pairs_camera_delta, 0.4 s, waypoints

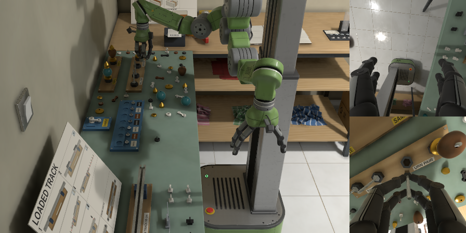R -153 -303 2133, 1 83 56, 44 -51 74, 5, tips 18 -9 147, 18 12 148, -18 5 146, -18 -6 146. L 257 93 1310, 0 83 56, -100 4 -5, 126, tips 18 74 147, 18 -74 147, -18 -74 147, -18 74 147. Base. Camera 1016, -1 -83 -56

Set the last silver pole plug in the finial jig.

R: position x=-15 y=+4 z=+9 rotation rx=+0.1 ry=+3.4 rz=+2.2 grip=-5 thumb thumb_x=+0 thumb_y=+11 thumb_z=-5 index index_x=+0 index_y=-16 index_z=-7 middle middle_x=+0 middle_y=-11 middle_z=-5 ring ring_x=+0 ring_y=+11 ring_z=-5 | L: position x=+0 y=+0 z=+0
